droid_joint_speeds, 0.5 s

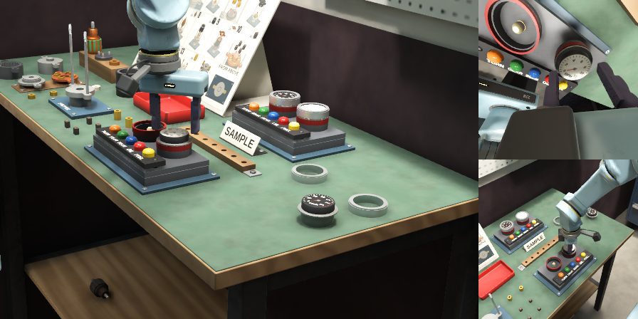R joints 15 24 11 122 -18 40 -53, 472 -47 81, 1 0 -100, 69 -72 1, 54. Torso joints 502. Camera -102 -1145 496, 52 78 -36, 84 -55 3

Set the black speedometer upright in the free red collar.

[0.31, 0.09, -0.03, -0.32, -0.04, 0.27, -0.42, 0.22, 0.000]
